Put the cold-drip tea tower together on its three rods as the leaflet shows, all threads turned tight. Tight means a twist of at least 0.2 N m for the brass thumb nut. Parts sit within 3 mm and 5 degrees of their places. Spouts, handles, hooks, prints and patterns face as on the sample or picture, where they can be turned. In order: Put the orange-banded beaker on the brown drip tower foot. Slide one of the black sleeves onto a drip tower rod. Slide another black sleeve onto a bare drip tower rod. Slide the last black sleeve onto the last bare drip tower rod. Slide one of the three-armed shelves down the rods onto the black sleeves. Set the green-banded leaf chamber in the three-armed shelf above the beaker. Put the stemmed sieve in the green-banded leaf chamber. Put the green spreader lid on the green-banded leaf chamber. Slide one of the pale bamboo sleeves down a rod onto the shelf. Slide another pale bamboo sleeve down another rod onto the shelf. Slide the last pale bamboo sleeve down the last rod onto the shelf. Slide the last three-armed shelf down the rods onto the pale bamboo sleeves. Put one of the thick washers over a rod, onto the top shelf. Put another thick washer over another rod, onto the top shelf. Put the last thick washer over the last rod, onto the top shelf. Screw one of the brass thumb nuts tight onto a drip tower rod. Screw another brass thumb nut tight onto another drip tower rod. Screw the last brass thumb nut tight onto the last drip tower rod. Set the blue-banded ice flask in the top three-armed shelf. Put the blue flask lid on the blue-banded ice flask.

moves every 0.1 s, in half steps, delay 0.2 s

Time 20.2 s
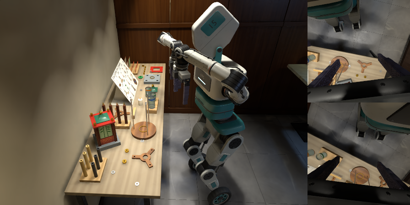C534 R531685573500600500529500404128e514630645 L532668502500600500529500404128e581613446

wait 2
L496502499500502502500
L488504498501506504500
L480506497503508509500
L473508493502512511500e505504493
L465510492502516514500e507502493
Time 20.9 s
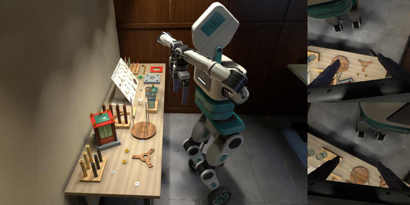C534 R531685573500600500529500404128e514630645 L529668501497600501525502403128e581614445

L457510490501520518500e508506491
L449510489501522520500e508510487
L444510484500526524500e509512485
L438510481497532528500e511514482
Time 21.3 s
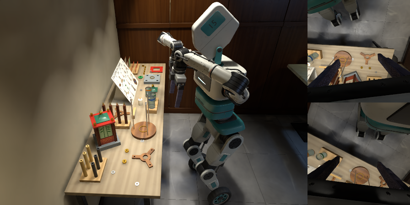C534 R531685573500600500529500404128e514630645 L520671499484599503510505401128e582615443

L434508480494536532500e511516482
L430506480492538533500e511516482
L427502477488542536500e514518480
L427496475483544540500e516520478
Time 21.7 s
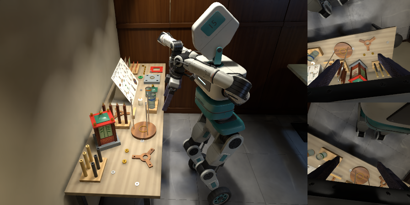C534 R531685573500600500529500404128e514630645 L506673495464593506483500401128e584618439

L427492475479548541500e516522478
L429490475472552544500e518522479
L433486476465554547500e520524477
L440480481461554548500e520526477
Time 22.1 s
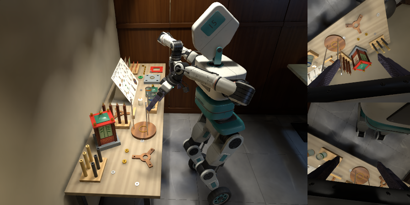C534 R531685573500600500529500404128e514630646 L490671490440580510452475416128e588623435

L449478487455556549500e522528477
L457476492451558550500e522530477
L466472498446558554500e526530478
L476464510441558561500e528530479
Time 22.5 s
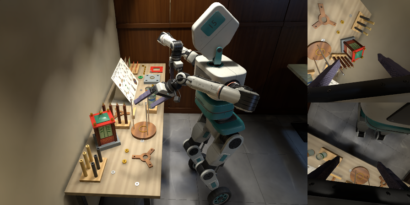C534 R531685573500600500529500404128e514630646 L478667486421558517441432456128e592629430

L487444526437560570500
L500416547442558577500
L515392564456554578500
L538376576471552574500
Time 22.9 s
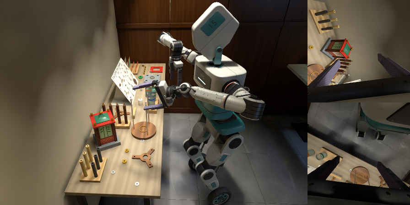C534 R531685573500600500529500404128e514630646 L475654492410525536479403515128e598636425

L559378579480550568500
L580394579479552559500e507516493
L594424575475552550500e505516495
L606462569468554545500e505516495
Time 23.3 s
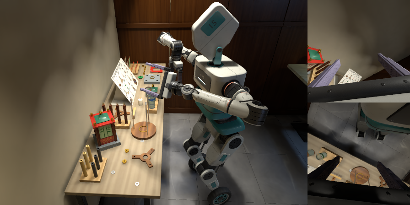C534 R531685573500600500529500404128e514630646 L486629509426492566536412531128e600640424

L604496553463550538500e505516495
L597526535456544531500e505514495
L586552517451538524500e505514495
L573572499448532517500e505512497
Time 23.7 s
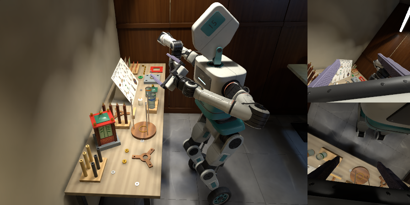C534 R531685573500600500529500404128e514630645 L509627521457498590571437532128e602643423

L558586480445526513500e505512497
L543590461444520508500e503512496
L530592444444512505500e505510497
L520590430445506501500e504506499
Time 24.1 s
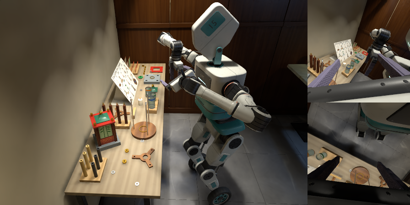C534 R531685573500600500529500404128e514630645 L522644517474532591583460538128e603646422

L514582419446502497500e502504498
L510572410448496495500e502506498
L506562408452492494500e504504499
L502552407456490494500e504504499
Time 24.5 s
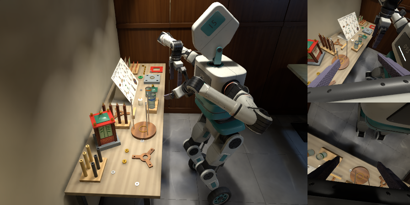C534 R531685573500600500529500404128e514630645 L526662499476565572583476550128e605648421

L502540409461488493500e502504498
L505532414465486494500e500504500
L506524422468486494500e500504500
L506518432475486494500
